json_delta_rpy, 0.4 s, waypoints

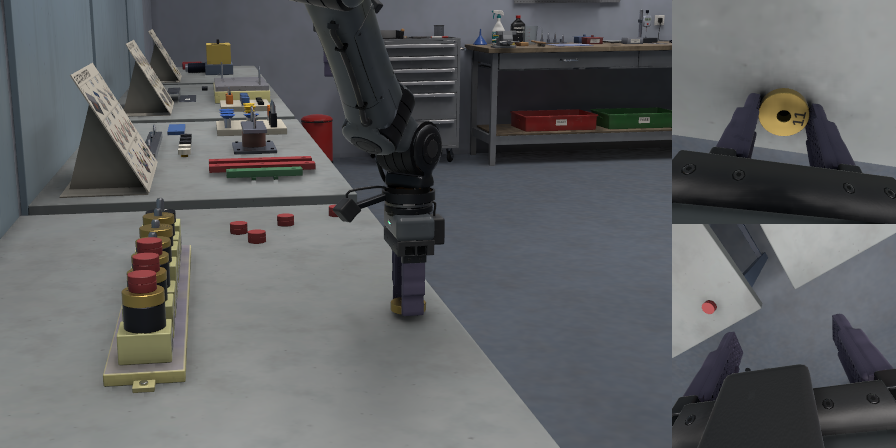R 348 -535 271, 0 0 -100, 0 -100 0, 94. L 90 256 20, 0 0 -100, 34 -94 0, 47. Base. Camera -71 1508 415, 20 -95 -22, -98 -20 -1

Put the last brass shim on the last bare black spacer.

{"right": {"position": {"x": 0.6, "y": -0.3, "z": 0.2}}, "left": {"position": {"x": 131.8, "y": -61.1, "z": 53.5}, "rotation": {"roll": 0.1, "pitch": 0.0, "yaw": 0.1}, "grip": 0.40}, "base": {"forward": 0.1, "left": 0.1, "turn_left": 0.0}}
